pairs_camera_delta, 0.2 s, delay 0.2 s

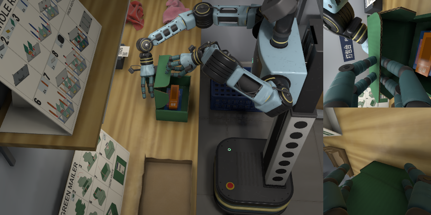R -49 -68 1771, 13 97 22, 18 -24 95, 104, tips 19 -60 131, 19 60 131, -19 60 131, -19 -59 131. L 33 -164 1678, -80 29 53, 59 55 59, 0, tips 19 6 130, 19 -7 130, -19 -7 130, -19 6 131. Base. Camera 2235, -3 -62 -78

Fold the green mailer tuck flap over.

R: position x=-1 y=+0 z=+1 rotation rx=+0.0 ry=+0.2 rz=+0.0 grip=+1 thumb thumb_x=+0 thumb_y=+1 thumb_z=+0 index index_x=+0 index_y=+0 index_z=+0 middle middle_x=+0 middle_y=-1 middle_z=+0 ring ring_x=+0 ring_y=+0 ring_z=+0 | L: position x=+6 y=+6 z=+7 rotation rx=-0.1 ry=+0.6 rz=-0.5 thumb thumb_x=+0 thumb_y=-5 thumb_z=-3 index index_x=+0 index_y=+7 index_z=-3 middle middle_x=+0 middle_y=+7 middle_z=-3 ring ring_x=+0 ring_y=-8 ring_z=-5
